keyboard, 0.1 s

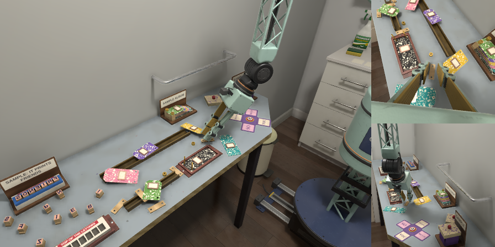R 104 683 860, -53 84 -11, -20 0 98, 30. Camera 726, 1 59 81, 100 -1 0

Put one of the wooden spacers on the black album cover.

> f4
